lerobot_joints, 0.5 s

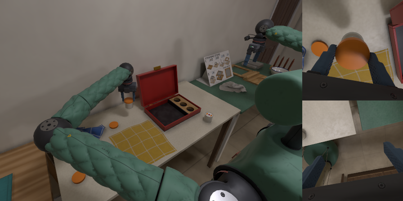R joints 36 108 -12 114 -65 106 -160, 473 -631 1167, 0 0 -100, 0 -100 0, 110. L joints 98 36 -90 96 96 -93 27, 813 113 958, 1 1 -100, -55 -83 -1, 59. Torso joints 525. Base. Camera 57 457 1531, 67 -47 -58, -57 -82 1
{"right_j1.pos": 35.5, "right_j2.pos": 108.3, "right_j3.pos": -11.6, "right_j4.pos": 114.0, "right_j5.pos": -65.3, "right_j6.pos": 105.7, "right_j7.pos": -160.1, "right_grip.pos": 100, "left_j1.pos": 97.6, "left_j2.pos": 36.0, "left_j3.pos": -90.0, "left_j4.pos": 96.3, "left_j5.pos": 95.7, "left_j6.pos": -93.4, "left_j7.pos": 27.0, "left_grip.pos": 54, "t1.pos": 525.0, "forward.pos": 0.0, "left.pos": 0.0, "turn_left.pos": 0.0}

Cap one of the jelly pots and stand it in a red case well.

{"right_j1.pos": 35.4, "right_j2.pos": 108.3, "right_j3.pos": -11.5, "right_j4.pos": 113.9, "right_j5.pos": -65.3, "right_j6.pos": 105.7, "right_j7.pos": -160.1, "right_grip.pos": 100, "left_j1.pos": 98.2, "left_j2.pos": 30.6, "left_j3.pos": -89.9, "left_j4.pos": 102.4, "left_j5.pos": 97.3, "left_j6.pos": -92.5, "left_j7.pos": 48.7, "left_grip.pos": 45, "t1.pos": 524.5, "forward.pos": 0.1, "left.pos": 0.0, "turn_left.pos": 0.0}
